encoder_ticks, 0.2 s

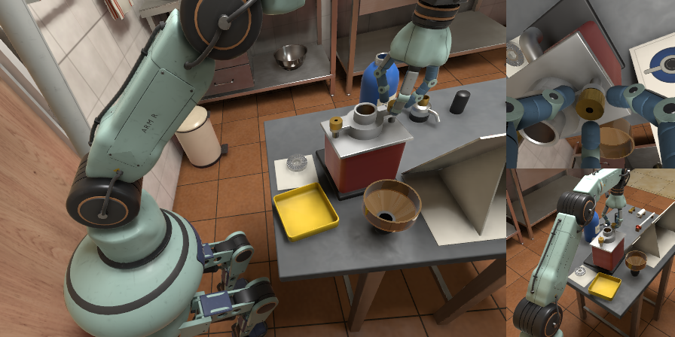R joints 12 34 52 3 93 65, 548 -109 210, -18 5 -98, 21 -97 -8, 33, tips 0 -24 147, 21 12 147, -21 12 147. Torso joints 143. Base. Camera 150 -438 583, 15 66 -73, 89 -41 -20
2184,2437,2641,2080,3108,2792,33,0,-24,147,21,12,147,-21,12,147,143,0,0,2048

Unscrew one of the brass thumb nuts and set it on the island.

2183,2436,2643,2078,3106,3109,32,0,-24,147,21,13,147,-21,12,147,143,0,0,2048
